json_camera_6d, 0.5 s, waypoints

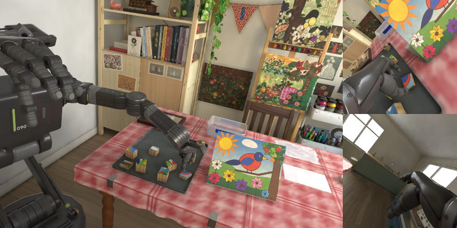R -178 -12 344, 46 89 6, 77 -36 -52, 96, tips 15 -12 123, 21 106 124, 4 106 125, -13 107 122, -28 104 102. L 70 233 1065, -12 90 41, -51 30 -81, 33, tips 15 -14 124, 15 -80 126, 7 -44 75, -10 -40 66, -21 -39 59. Base. Camera 702, 12 -90 -41
{"right": {"position": [-0.178, -0.012, 0.344], "rotation": [0.438, -0.286, 0.852, 0.774, -0.362, -0.519], "gripper": 0.096, "thumb": [0.015, -0.012, 0.123], "index": [0.021, 0.106, 0.124], "middle": [0.004, 0.106, 0.125], "ring": [-0.013, 0.107, 0.122], "little": [-0.028, 0.104, 0.102]}, "left": {"position": [0.070, 0.233, 1.065], "rotation": [0.853, 0.309, -0.421, -0.508, 0.299, -0.808], "gripper": 0.033, "thumb": [0.015, -0.014, 0.124], "index": [0.015, -0.080, 0.126], "middle": [0.007, -0.044, 0.075], "ring": [-0.010, -0.040, 0.066], "little": [-0.021, -0.039, 0.059]}, "base": [0.000, 0.000, 0.000]}

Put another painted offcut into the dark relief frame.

{"right": {"position": [-0.178, -0.012, 0.344], "rotation": [0.437, -0.284, 0.853, 0.775, -0.363, -0.518], "gripper": 0.096, "thumb": [0.015, -0.012, 0.123], "index": [0.021, 0.106, 0.124], "middle": [0.004, 0.106, 0.125], "ring": [-0.013, 0.107, 0.122], "little": [-0.028, 0.104, 0.102]}, "left": {"position": [0.065, 0.261, 1.079], "rotation": [0.853, 0.309, -0.421, -0.508, 0.299, -0.808], "gripper": 0.033, "thumb": [0.015, -0.014, 0.124], "index": [0.015, -0.080, 0.126], "middle": [0.007, -0.044, 0.075], "ring": [-0.011, -0.040, 0.066], "little": [-0.021, -0.039, 0.059]}, "base": [0.000, 0.000, 0.000]}
